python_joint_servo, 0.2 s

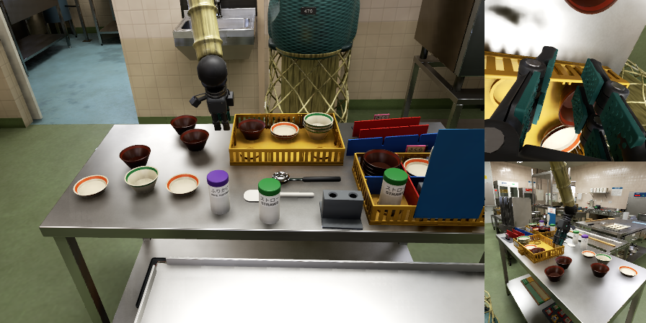R joints 121 13 14 92 -26 -58 -79, 708 -232 123, -40 -5 -91, -90 -15 41, 28. Torso joints 755. Base. Camera 1756 103 697, -80 -21 -56, -22 97 -4
arm.servo_j([2.108, 0.231, 0.252, 1.611, -0.459, -1.011, -1.385])
arm.gripper.move(0.028)
torso.move(0.755)
base.move(0.000, 0.000, 0.000)

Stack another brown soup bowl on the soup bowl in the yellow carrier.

arm.servo_j([2.084, 0.266, 0.230, 1.533, -0.475, -1.057, -1.441])
